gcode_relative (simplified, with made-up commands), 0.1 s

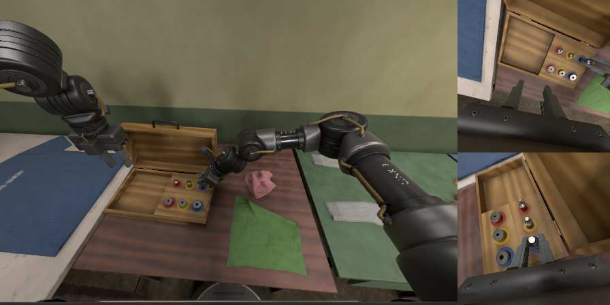R 503 114 102, 17 62 -77, 96 -26 0, 20. L 436 330 283, 0 0 -100, 0 -100 0, 40. Base. Head 0 45. Camera 132 0 630, 71 0 -71, 0 -100 0

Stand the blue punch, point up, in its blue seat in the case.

T1 G91 G1 X0.0 Y0.1 Z-4.0 A0.0 B0.0 C0.0 S15.1
